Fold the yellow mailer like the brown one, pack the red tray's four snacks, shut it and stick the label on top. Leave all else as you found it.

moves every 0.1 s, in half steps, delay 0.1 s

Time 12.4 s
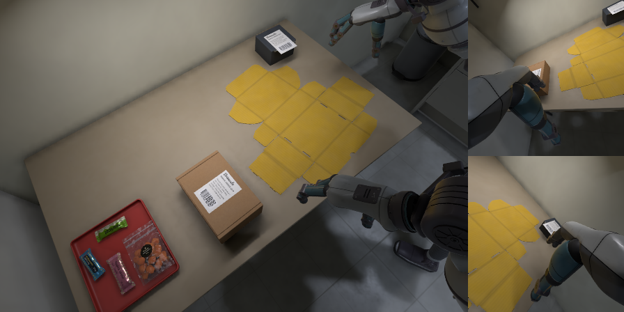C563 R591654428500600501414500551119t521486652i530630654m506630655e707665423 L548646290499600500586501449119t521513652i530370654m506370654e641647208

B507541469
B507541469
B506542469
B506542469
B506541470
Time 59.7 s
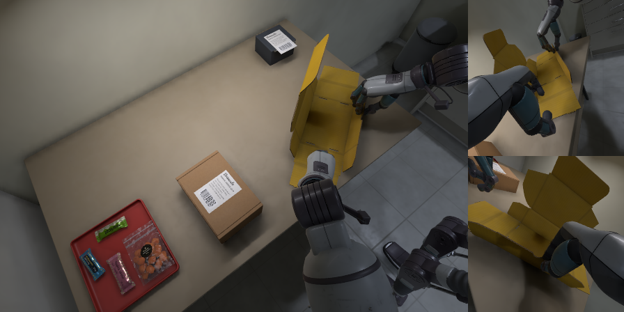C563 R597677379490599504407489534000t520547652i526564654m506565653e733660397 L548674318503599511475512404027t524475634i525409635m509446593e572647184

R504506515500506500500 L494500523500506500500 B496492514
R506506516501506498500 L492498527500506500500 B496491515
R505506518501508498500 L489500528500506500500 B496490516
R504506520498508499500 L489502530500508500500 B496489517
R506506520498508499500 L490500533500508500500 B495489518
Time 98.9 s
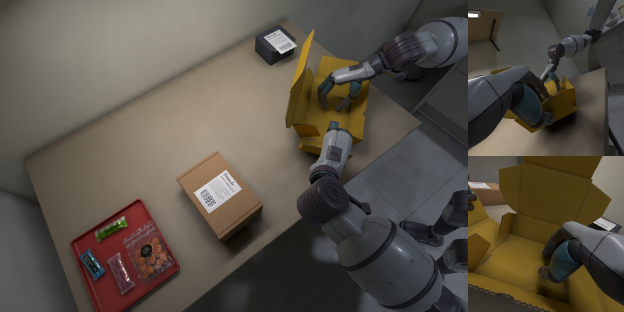C563 R578688394480594471407490534032t521532653i530585654m506585654e722653439 L561666337517585550474552419037t521471653i530414655m506413654e622649215

Rt500494500 L483452461471486506500t500501500i500500501m500502500e477442454
L493450492467476505500t500497500i500502500m500502500e474440462
L501456522468468503500t499504501i500499501m500500501
L512468551474464499500i500499500
R502496501 L520478573479464493500
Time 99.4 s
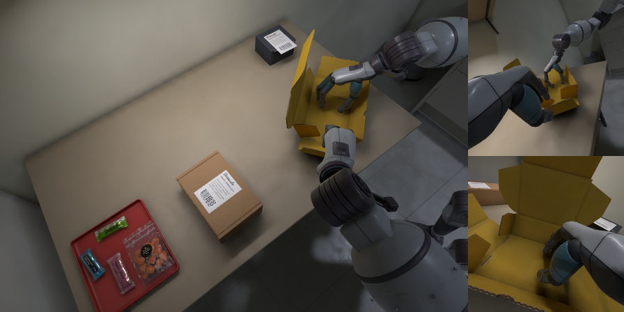C563 R578688394480594471407490534045t522525653i530590654m506590654e722653439 L557654331506596527490528405028t521465653i530417655m506416654e615634207

R509470500497500501500 L528488594480462486500
R520438500499500502500 L532492609480460482500m500501500
R527418517501500503500t500501500 L533500610481460483500
R532418536 L532514598485466484500
R537428563e539440551 L526540578492476490500
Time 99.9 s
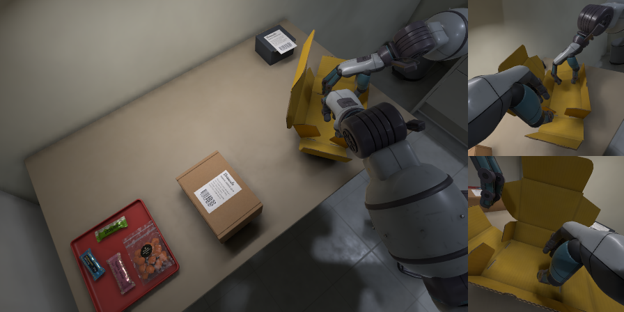C563 R582675396478593471407489534046t522524653i530590654m506591654e726648445 L565652355512599512526509404031t521468653i530416654m506416655e607632225

R540444582t500501500 L520570557496488494500
R535456591498500499500 L516594538
R525466590496498498500 L510604526e522540514
R497486589493496497500 L505608513
R469510587487494494500 L503606503
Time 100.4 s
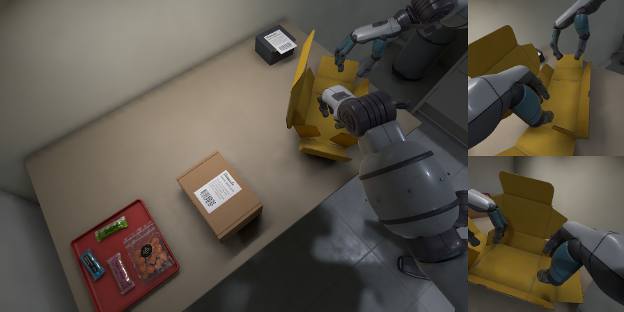C563 R590663415479593470407489534045t522525653i530590654m506591654e736635454 L569670366515598510534505406031t521468653i530416654m506416655e610639232

R445532583484492493500 L501590498
R430542580484492493500 L498564499
R429548564485492493500 L498542499
R436554543489494495500 L501538498499498502500
R448568498493498497500 L502540496m500498500
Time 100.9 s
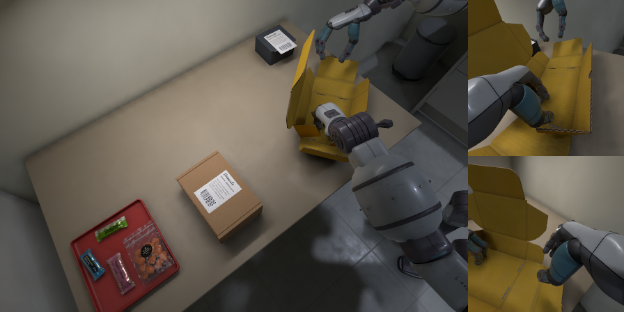C563 R576671436487589456404500528045t522525653i530590654m506591654e720636451 L569687367514598511533506406031t521468653i530416654m506417654e615645233

R456576458
R465568436500500500500 Lt500497500i500502499m500501500
R474548437 Lt501494499i500505499m500503500
R484528453m501501501 L502538501t501489498i500507498m500504500
R489514480 Li500506499
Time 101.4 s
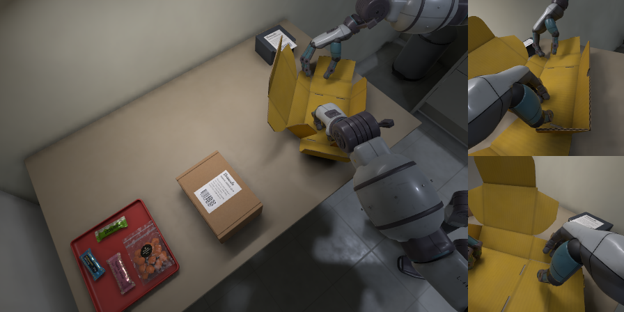C563 R568685426488588453404501527045t522525653i530590654m506590654e714644444 L569688367513599510534505406022t522462651i530419654m506419652e615646233

Lt500497500i500503500
Lt499503502i500499501m500497503
R499500502 Lt498507503i500497501m500495504
R510486502m500502501 L501530498t498508503i500496501
R522470505m500501500e525480522 L501528498t498509503i500496501
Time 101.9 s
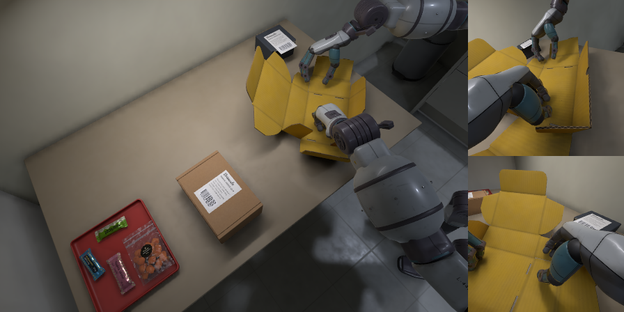C563 R568685424488588454404501527045t522525653i530590654m506591654e714644444 L569688367513599511534506406012t523455650i530422654m506423651e615646233

R529458518 L501526498t498510502m499494503
R531454529 L501524498t498510503i500498500
R532452541m500499500 Lt498511503m500493503
R529456546 L502524496
R518474532 Li500499500
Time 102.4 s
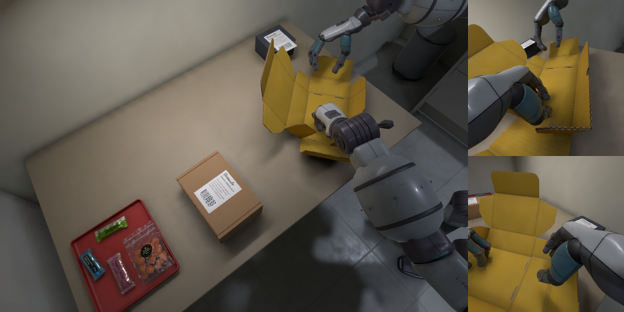C563 R576675430488588454404501527046t522525653i530590654m506591654e721638450 L569688367513598511534506406014t523456650i530418654m506424651e615646233

R505492513
R497504501
hold
hold
Lt498512503
